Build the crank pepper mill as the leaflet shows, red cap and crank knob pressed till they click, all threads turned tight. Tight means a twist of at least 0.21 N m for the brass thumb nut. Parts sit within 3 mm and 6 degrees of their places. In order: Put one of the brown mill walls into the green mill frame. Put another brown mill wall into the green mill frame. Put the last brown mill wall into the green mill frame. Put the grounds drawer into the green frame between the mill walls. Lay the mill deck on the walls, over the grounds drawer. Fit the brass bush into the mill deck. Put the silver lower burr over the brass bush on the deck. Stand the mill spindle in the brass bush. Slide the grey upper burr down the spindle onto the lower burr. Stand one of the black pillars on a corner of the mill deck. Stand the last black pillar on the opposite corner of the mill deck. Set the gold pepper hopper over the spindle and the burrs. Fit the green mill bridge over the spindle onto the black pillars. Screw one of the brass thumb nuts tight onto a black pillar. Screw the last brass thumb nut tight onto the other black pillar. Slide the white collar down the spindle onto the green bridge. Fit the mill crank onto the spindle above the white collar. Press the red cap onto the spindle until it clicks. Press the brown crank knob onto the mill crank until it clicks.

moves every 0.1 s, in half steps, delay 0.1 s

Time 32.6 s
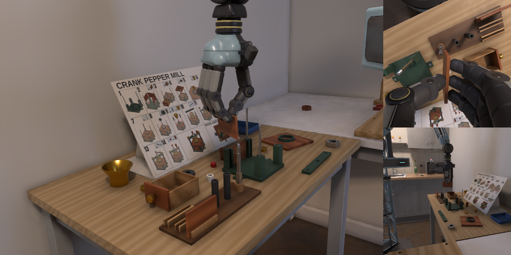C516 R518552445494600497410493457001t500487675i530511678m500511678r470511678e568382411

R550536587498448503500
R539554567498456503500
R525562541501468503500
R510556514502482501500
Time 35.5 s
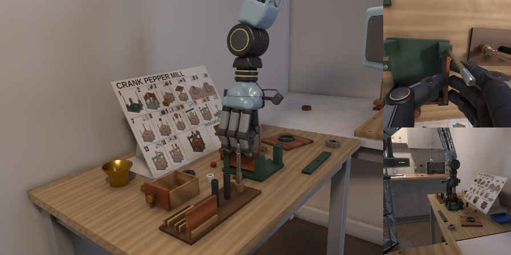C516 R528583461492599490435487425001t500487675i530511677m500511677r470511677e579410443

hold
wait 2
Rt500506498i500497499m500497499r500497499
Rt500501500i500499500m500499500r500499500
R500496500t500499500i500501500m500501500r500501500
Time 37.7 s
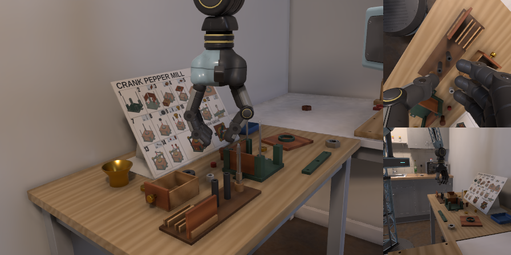C516 R509558419495600501401495517026t500474676i530523678m500523678r470523678e554383399

R464528421499550497500e435518439
R465540423499548497500
R471554435498544496500
R479564452498538496500
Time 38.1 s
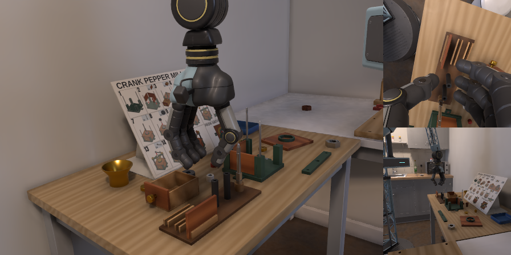C516 R501567401499600500416499554026t500474676i530523678m500523678r470523678e537388385

R489562473498528499500
R494550487500518500500
R501528496500510500500
hold
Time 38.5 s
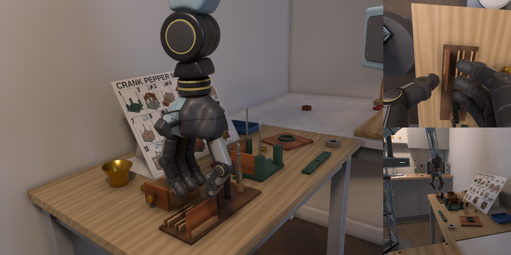C516 R499577397500600500425500566026t500474676i530523678m500523678r470523678e529396383

hold
hold
hold
hold
R500512500t500503500i500497500m500497500r500497500
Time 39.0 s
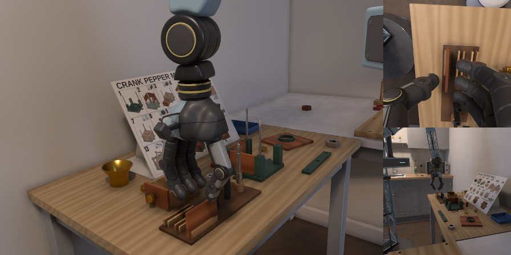C516 R499578397500600500425500566026t500474676i530523678m500523678r470523678e528397383

R500526500499498502500t500505500i500495500m500495500r500495500
R500534500
R500530500t500505500i500495500m500495500r500495500
R500522500t500505500i500495500m500495500r500495500
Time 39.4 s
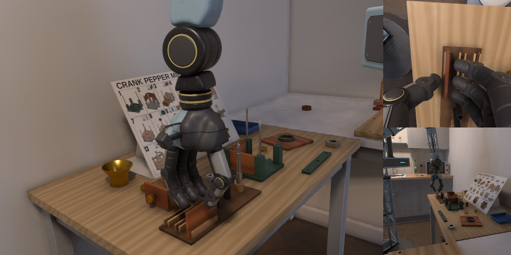C516 R499583397500600499424500566018t500478676i530519678m500519678r470519678e526401386

R501514498t500505500i500495500m500495500r500495500
R500506500t500505500i500495500m500495500r500495500
Rt500505500i500495500m500495500r500495500
R500500500t500505500i500495500m500495500r500495500
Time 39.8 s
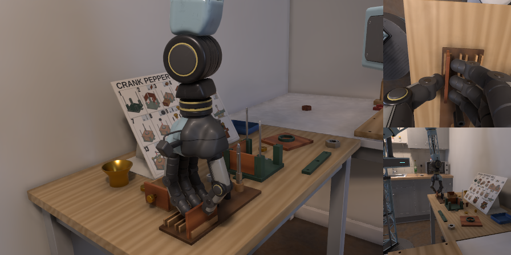C516 R499586397500600499425500566007t500484676i530514678m500514678r470514678e524403386

Rt500505500i500495500m500495500r500495500
Rt500501500i500499500m500499500r500499500
Rt500506497i500498498m500498498r500498498
Rt500512494i500495497m500495497r500495497
Rt500515493i500493497m500493497r500493497
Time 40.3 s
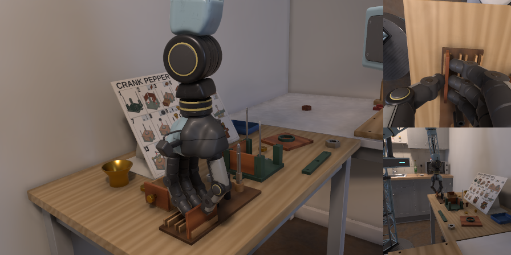C516 R499586397499600499425500566002t500486676i530511678m500511678r470511678e524404387

R500496500t500513494
R503476499
R502450501500504500500i500493497m500493497r500493497
R504422505502512501500
